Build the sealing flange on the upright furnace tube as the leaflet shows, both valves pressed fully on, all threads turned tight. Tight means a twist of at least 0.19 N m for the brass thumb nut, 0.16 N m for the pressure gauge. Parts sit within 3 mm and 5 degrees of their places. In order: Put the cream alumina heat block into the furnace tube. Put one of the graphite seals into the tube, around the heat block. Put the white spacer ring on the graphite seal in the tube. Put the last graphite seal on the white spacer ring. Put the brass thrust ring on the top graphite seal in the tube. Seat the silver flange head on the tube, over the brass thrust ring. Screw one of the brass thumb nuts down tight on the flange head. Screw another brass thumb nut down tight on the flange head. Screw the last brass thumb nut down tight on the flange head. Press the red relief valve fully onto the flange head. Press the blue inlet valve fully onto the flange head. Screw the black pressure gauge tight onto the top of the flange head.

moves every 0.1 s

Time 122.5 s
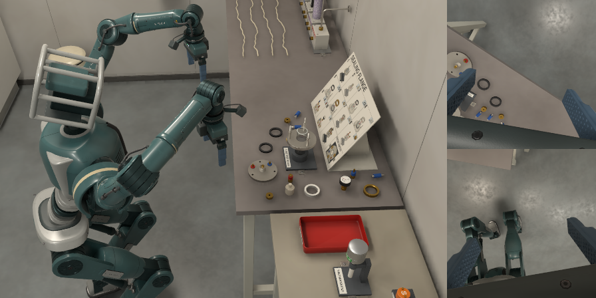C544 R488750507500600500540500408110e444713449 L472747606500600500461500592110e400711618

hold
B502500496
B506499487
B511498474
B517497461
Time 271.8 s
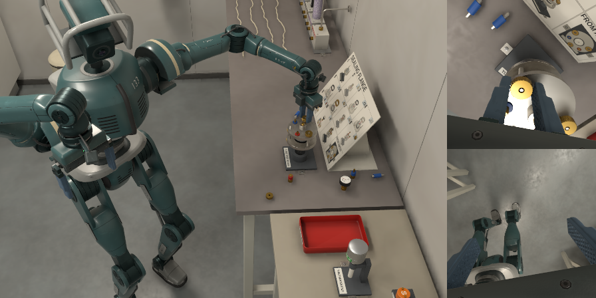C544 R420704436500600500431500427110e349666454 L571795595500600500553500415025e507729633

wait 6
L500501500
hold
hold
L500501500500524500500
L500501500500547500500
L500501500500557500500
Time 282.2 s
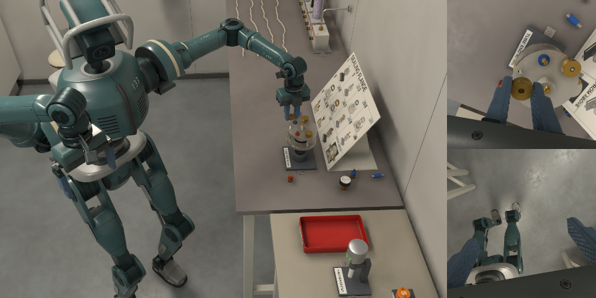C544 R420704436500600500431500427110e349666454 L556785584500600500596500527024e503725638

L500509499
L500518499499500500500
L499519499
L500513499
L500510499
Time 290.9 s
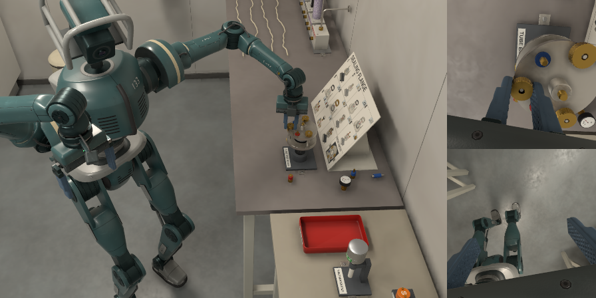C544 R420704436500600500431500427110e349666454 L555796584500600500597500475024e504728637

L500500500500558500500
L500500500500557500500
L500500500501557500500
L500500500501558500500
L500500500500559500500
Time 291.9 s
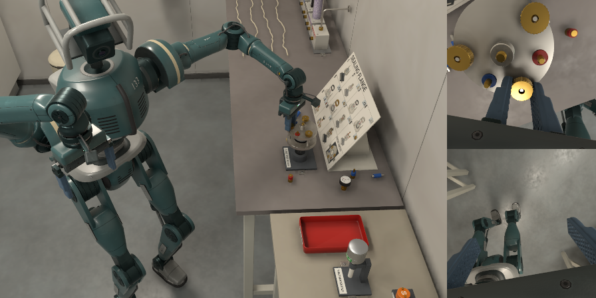C544 R420704436500600500431500427110e349666454 L555796584500600500430500428024e504728637

L500500499500558500500
L500500499500557500500
L500500499500557499500
L500500499500558499500
L500499499500558499500
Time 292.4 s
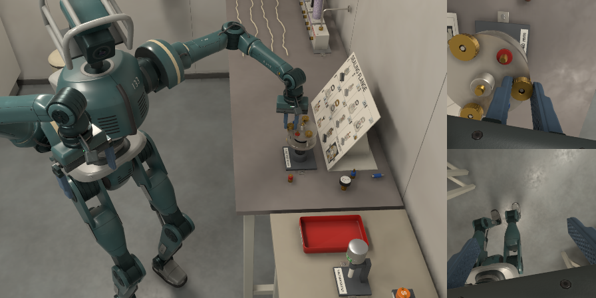C544 R420704436500600500431500427110e349666454 L555796584500600500401500514024e504728637

L500499499500558500500
L500499499500559500500
L499499499500558499500
L499499499500558499500
L499499499500558500500
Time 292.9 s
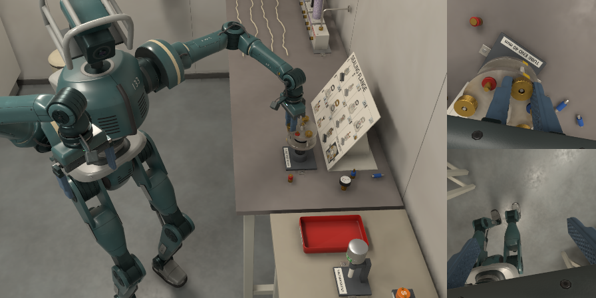C544 R421704436500600500431500427110e349666454 L556796584500600500473500596024e504728637

L499499499500557500500
L499499500500557500500
L499499500501555500500
L499499500501535500500
hold
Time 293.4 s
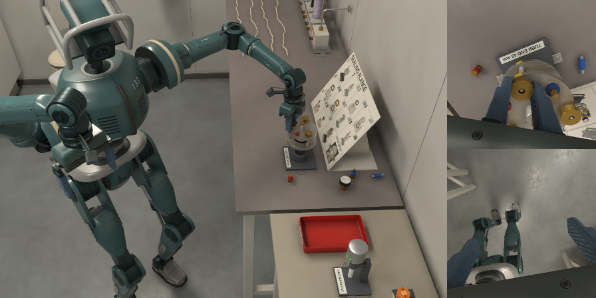C544 R420704436500600500431500427110e349666454 L556796584500600500557500582024e504728637

hold
L499499500500500500500
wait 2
L499499500500500500510
L499499500500500500509
hold
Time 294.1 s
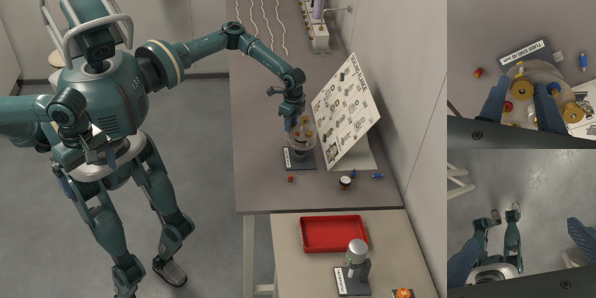C544 R420704436500600500431500427110e349666454 L555796584500600500561500579033e504728637

hold
L500500500500496500500
L500500500500476500500
L500500500500456500500
L500501500500445500500
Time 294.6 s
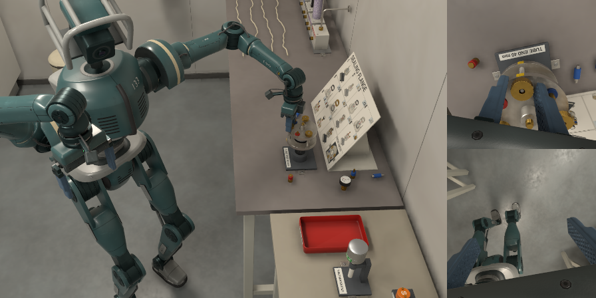C544 R420704436500600500431500427110e349666454 L555796584500600500533500594033e504728637

L500501500500442500500
L500500500500443500500
L500499500500442500500
L500500500500442500500
L500500500499442500500
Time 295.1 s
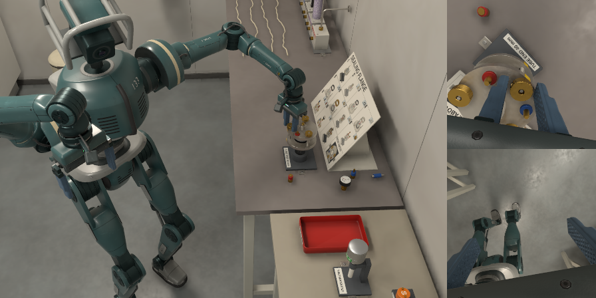C544 R420704436500600500431500427110e349666454 L555796584500600501434500576033e504729637

L500500500499443500500
L500500500500443500500
L500500500500442500500
L500500500500442500500
L500500500500443500500
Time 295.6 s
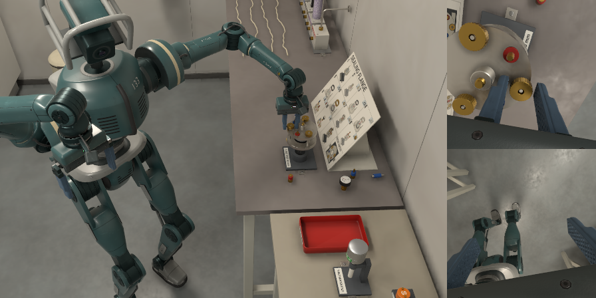C544 R420704436500600500431500427110e349666454 L555796584500600500402500482033e504729637

L500500500500442500500
L500500500500442500500
L500500500500442500500
L500500500500442500500
L500500500500442500500
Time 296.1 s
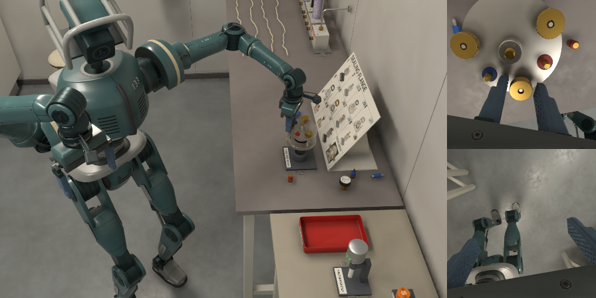C544 R420704436500600500431500427110e349666454 L555796584499600500466500406033e504729637

L500500500500442499500
L500500500500442499500
L500500500499443500500
L500500500499442500500
L500500500500442500500
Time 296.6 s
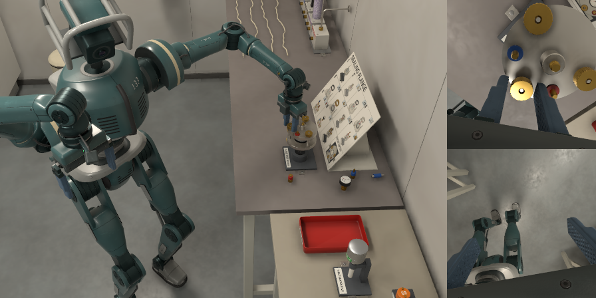C544 R420704436500600500431500427110e349666454 L555796584500600500564500424033e504728637

L500500500500443500500
L500500500500443500500
L500500500500443500500
L500500500499442500500
L500500500499446500500
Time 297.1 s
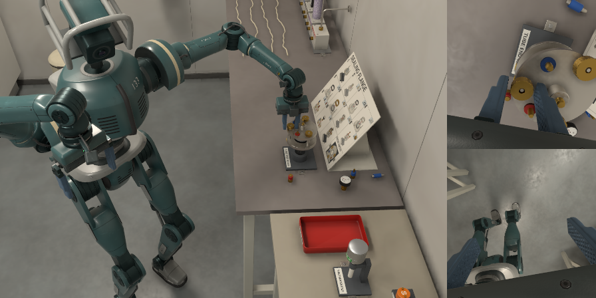C544 R420704436500600500431500427110e349666454 L555796584500600500599500517033e504729637

L500500500500466500500
L500500500500487501500
hold
L500500500500500500467
hold
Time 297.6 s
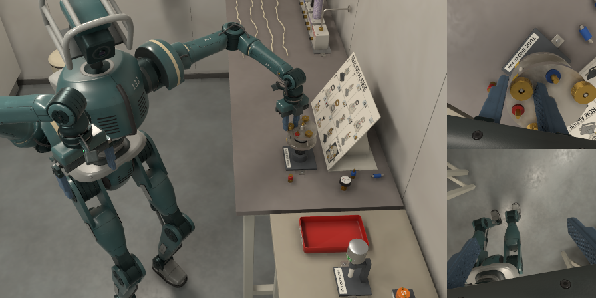C544 R420704436500600500431500427110e349666454 L555796584500600500589500546032e504729637

hold
hold
hold
hold
L500500500500523500500
L500500500500546500500
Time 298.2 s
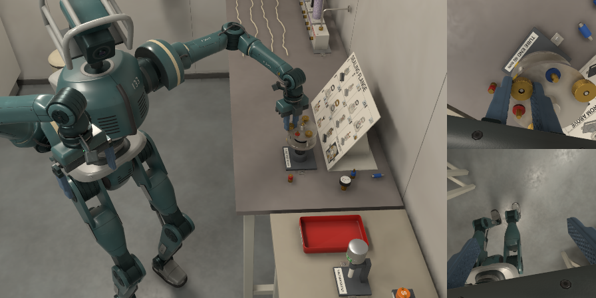C544 R420704436500600500431500427110e349666454 L555796584500600500594500535024e504729637

L500500500500557500500
L500500500500557500500
L500500500500557500500
L500500500501557500500
L500500500501558500500
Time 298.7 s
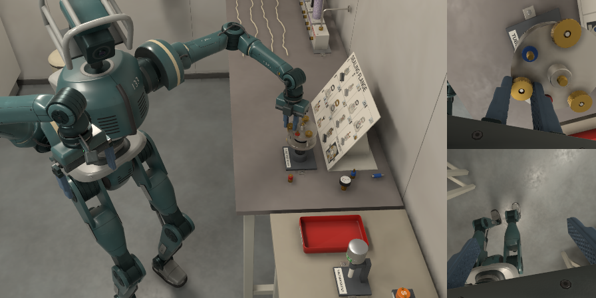C544 R420704436500600500431500427110e349666454 L555796584500600500579500438024e504729637

L500500500500558500500
L500500500500558500500
L500500500500558500500
L500500500500558500500
L500500500500558500500
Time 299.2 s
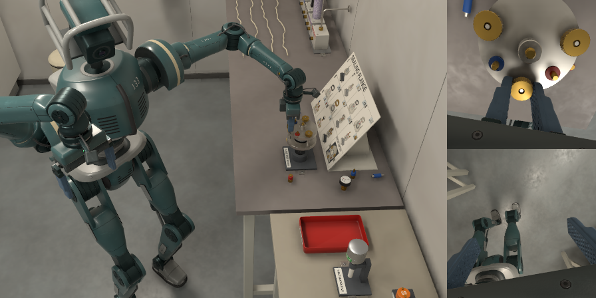C544 R420704436500600500431500427110e349666454 L555796584500600500496500400024e504729637

L500500500500558500500
L500500500501558500500
L500500500501557500500
L500499499500558500500
L500499499500558499500
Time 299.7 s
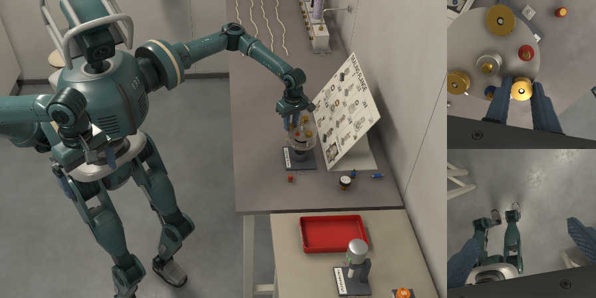C544 R420704436500600500431500427110e349666454 L555796584499600500407500463024e504729637

L500499499500557499500
L500499499500558500500
L500499499500557500500
L500499499500558500500
L500499499500558500500
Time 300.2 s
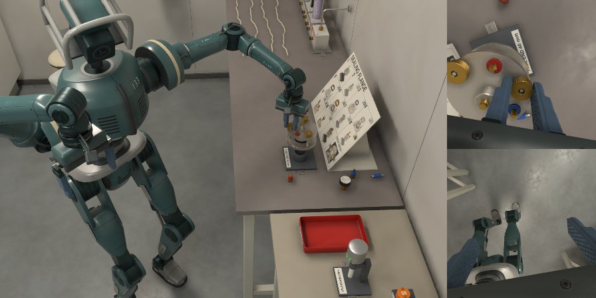C544 R420704436500600500431500427110e349666454 L555796584500600500420500561024e504729637

L500499499500558500500
L500499499500558500500
L499499499500558500500
L499499500500558500500
L499499500500558500500
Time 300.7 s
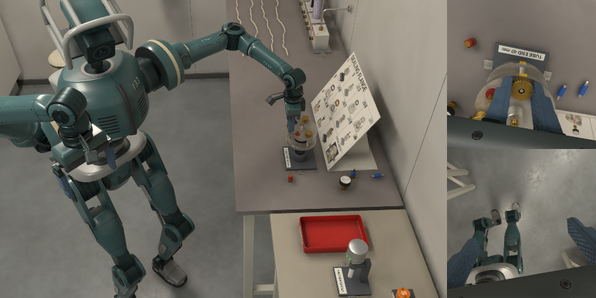C544 R420704436500600500431500427110e349666454 L556796584500600500512500599024e504729637

L499499500500555499500
L500499500500535499500
hold
L500499500501502500500
hold
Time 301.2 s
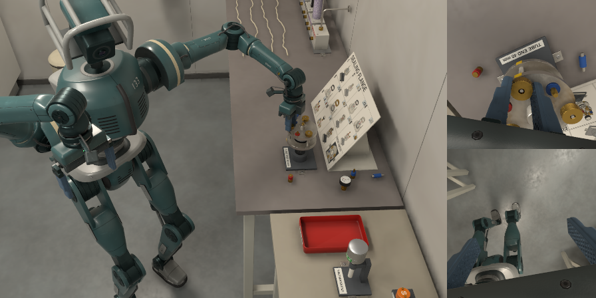C544 R420704436500600500431500427110e349666454 L555796584500600500560500580024e504729637

hold
L499499500500500500500
hold
L499499500500500500510
L500499500500500500509
hold
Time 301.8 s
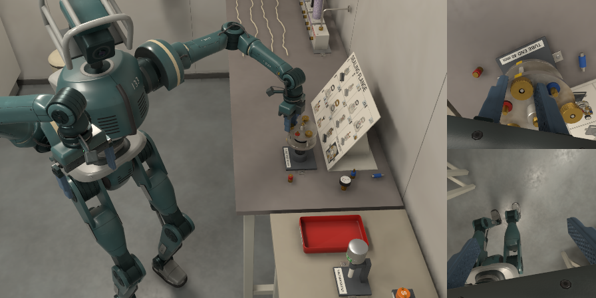C544 R420704436500600500431500427110e349666454 L555796584500600500560500580033e504729637

hold
L500501500500488500500
L499500500500465500500
L499500500500449500500
L500500500500443500500
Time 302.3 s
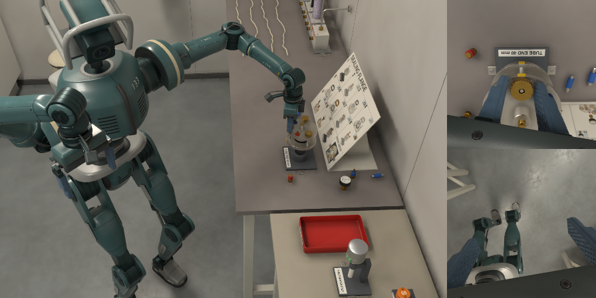C544 R420704436500600500431500427110e349666454 L555796584500600500512500599033e504729637

L500500500500442500500
L500500500499442500500
L500500500499443500500
L500500500500443500500
L500500500500442500500
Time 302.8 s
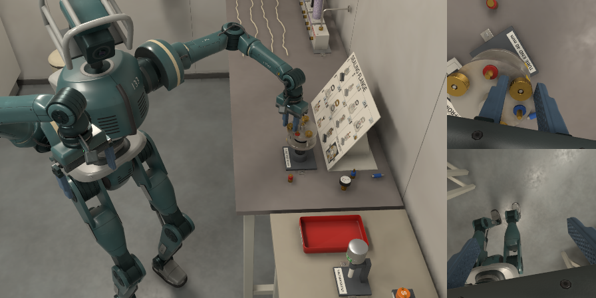C544 R420704436500600500431500427110e349666454 L555796584500600501420500560033e504729637

L501500500499442500500
L501500500499443500500
L500500500500442500500
L500500500500443500500
L500500500500442500500
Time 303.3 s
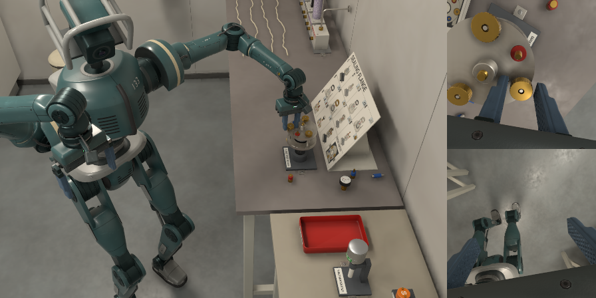C544 R420704436500600500431500427110e349666454 L555796584500600500407500462033e504729637

L500500500500442500500
L500500500500442500500
L500500500500442500500
L500500500500443500500
L500500500500442500500
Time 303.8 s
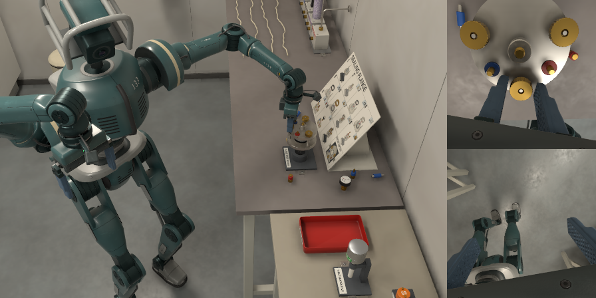C544 R420704436500600500431500427110e349666454 L555796584500600500486500401033e504730637

L500500500500442500500
L500500500500442500500
L500500500500443500500
L500500500500443500500
L500500500499442500500
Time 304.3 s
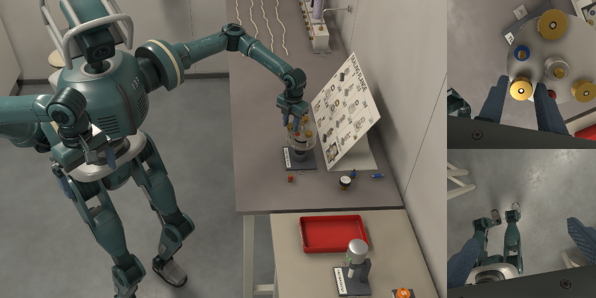C544 R420704436500600500431500427110e349666454 L555796584499600500578500438033e504730637

L500500500499442500500
L500499500500442500500
L500500500500443500500
L500500500500442500500
L500500500500455500500
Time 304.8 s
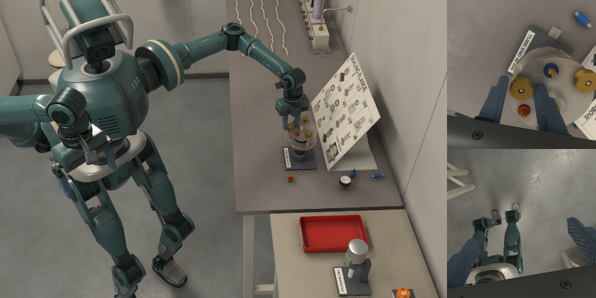C544 R420704436500600500431500427110e349666454 L555796584500600500594500535033e504729637

L500500500500477500500
hold
L500500500
L500500500500500500467
hold
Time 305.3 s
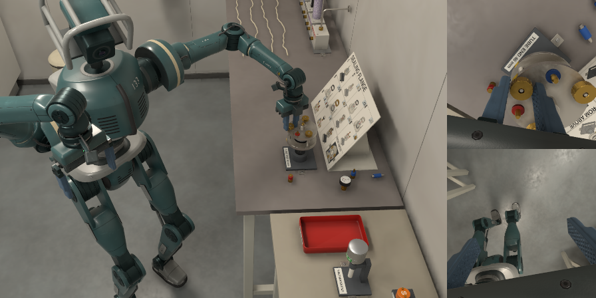C544 R420704436500600500431500427110e349666454 L555796584500600500589500546029e504729637

hold
hold
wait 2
L500500500500523500500
L500500500500547500500
L500500500500557500500
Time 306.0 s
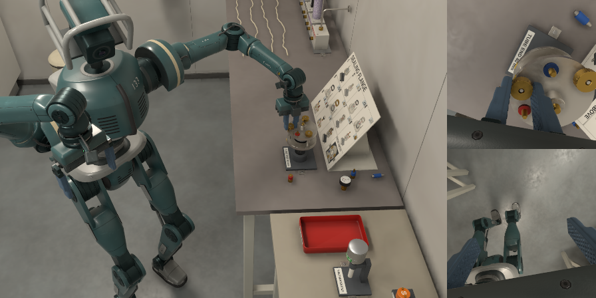C544 R420704436500600500431500427110e349666454 L555796584500600500599500515025e504729637

L500500500500557500500
L500500500501558500500
L500500500501558500500
L500500500500557500500
L500500500500557500500
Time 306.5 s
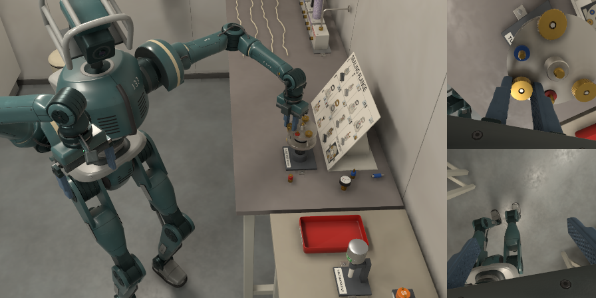C544 R420704436500600500431500427110e349666454 L555796584500600500563500422025e504730637

L500500500500557500500
L500500500500557500500
L500500500500558500500
L500500500500558500500
L500500500500558500500
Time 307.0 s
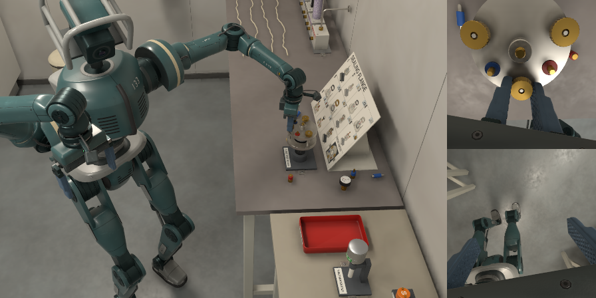C544 R420704436500600500431500427110e349666454 L555796584499600500476500403025e504730637

L500500500500558500500
L500499500500558499500
L500499500500557499500
L500499500501558499500
L500499500501558500500
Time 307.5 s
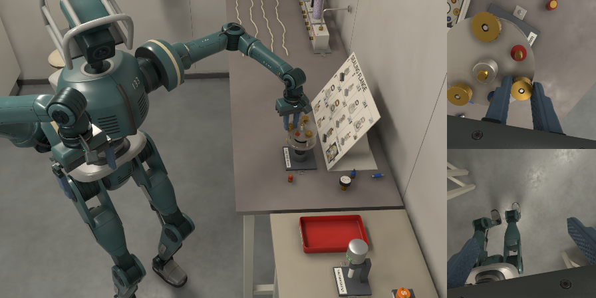C544 R420704436500600500431500427110e349666454 L555796584500600500402500482025e504729637

L500499499501558500500
L500499499500558500500
L500499500500558500500
L500499500500558500500
L500499500500558500500
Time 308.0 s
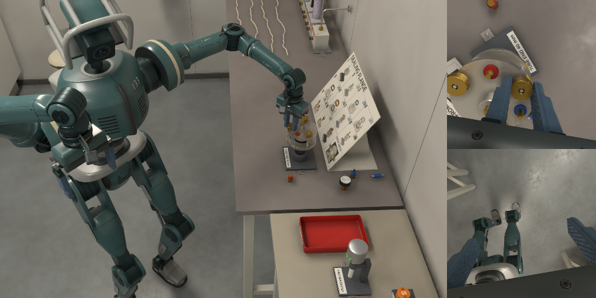C544 R420704436500600500431500427110e349666454 L555796584500600500435500576025e504730637

L500499500500558500500
L500499500500557500500
L500499500500558500500
L500499500500558500500
L500499500500553500500
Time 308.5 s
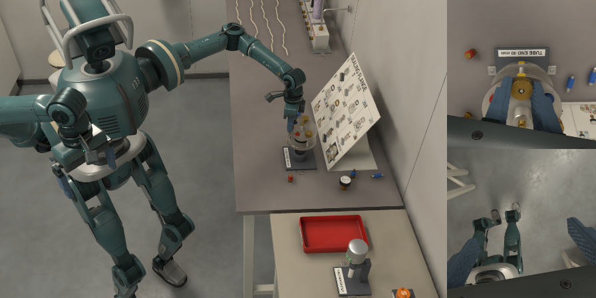C544 R420704436500600500431500427110e349666454 L555796584500600500533500594025e504729637

L500499500500535500500
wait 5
L500498500
hold
hold
L500498500500500500510
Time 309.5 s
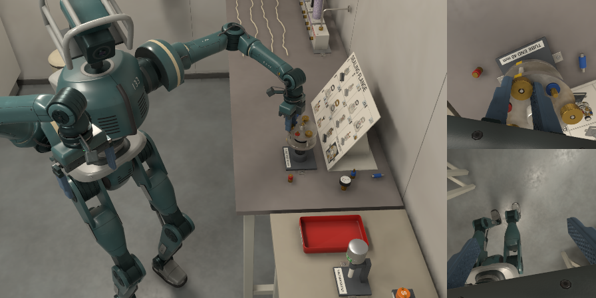C544 R420704436500600500431500427110e349666454 L555796584500600500560500580025e504729637

L500498500500500500508
hold
hold
L499501500500488500500
L499500499500467500500
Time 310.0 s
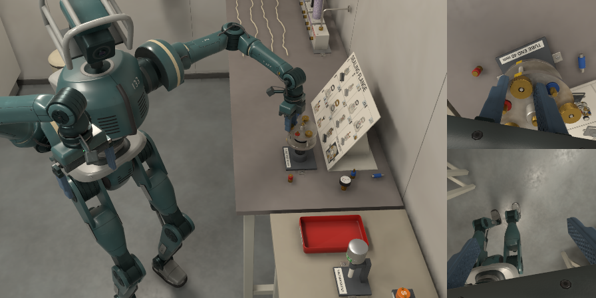C544 R420704436500600500431500427110e349666454 L555796584500600500555500584033e504729637

L500500500500451500500
L500500500500445500500
L500501500500444500500
L500500500500444500500
L500500500500445500500
